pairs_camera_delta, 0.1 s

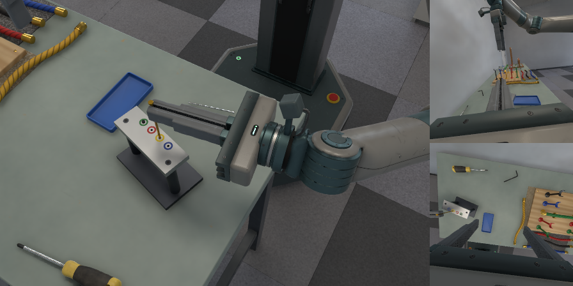R -327 -203 587, 3 52 85, -86 -43 29, 128. L -86 -47 620, -93 -28 23, 36 -80 48, 3. Camera 689, -3 -52 -85

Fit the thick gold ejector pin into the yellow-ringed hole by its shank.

R: position x=+0 y=+0 z=+0 rotation rx=-0.1 ry=+0.0 rz=+0.0 | L: position x=+0 y=+3 z=+4 grip=-3
